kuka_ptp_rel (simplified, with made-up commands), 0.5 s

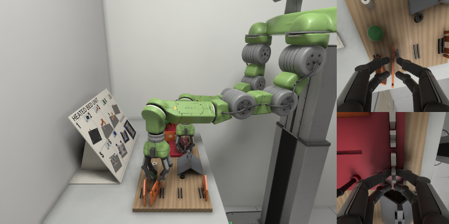R joints -29 -1 59 43 137 124 -13, 490 25 45, 0 0 -100, -100 3 0, 6, tips 18 -9 145, 18 13 146, -18 9 146, -18 -10 145. L joints 12 26 52 18 39 -118 10, 624 315 102, 0 0 -100, -95 30 0, 13, tips 18 15 147, 18 -15 147, -18 -15 147, -18 14 147. Torso joints 802. Base. Camera 596 978 582, -2 -94 -33, -100 2 -1

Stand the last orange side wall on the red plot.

R: PTP_REL {A1 -0.01, A2 -0.18, A3 0.32, A4 0.06, A5 -0.19, A6 0.31, A7 -0.17}
R: GRIP(18.4)
R: SET_thumb({thumb_x 0.0, thumb_y -0.2, thumb_z 0.4})
R: SET_index({index_x 0.0, index_y -2.6, index_z 0.5})
R: SET_middle({middle_x 0.0, middle_y 1.2, middle_z 0.4})
L: GRIP(12.8)
